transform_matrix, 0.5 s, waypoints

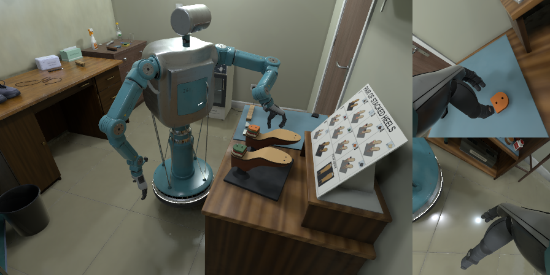R 108 -384 426, -49 -14 -86, 86 4 -50, 96, tips 15 -12 123, 21 106 124, 4 106 125. L 517 288 815, 1 0 -100, -46 -89 0, 49, tips 15 -15 124, 24 -79 125, 7 -79 125. Base. Camera 1152 -711 1476, -65 52 -55, 62 78 1
right matrix: -0.106 0.863 -0.494 0.108 0.989 0.042 -0.138 -0.384 -0.099 -0.504 -0.858 0.426; gripper: 0.096; thumb: 0.015 -0.012 0.123; index: 0.021 0.106 0.124; middle: 0.004 0.106 0.125
left matrix: 0.885 -0.465 0.006 0.517 -0.465 -0.885 0.001 0.288 0.004 -0.004 -1.000 0.815; gripper: 0.049; thumb: 0.015 -0.015 0.124; index: 0.024 -0.079 0.125; middle: 0.007 -0.079 0.125
base: 0.000 0.000 0.000

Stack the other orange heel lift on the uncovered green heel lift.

left matrix: 0.885 -0.466 0.004 0.520 -0.466 -0.885 0.002 0.285 0.003 -0.004 -1.000 0.761; gripper: 0.050; thumb: 0.015 -0.014 0.124
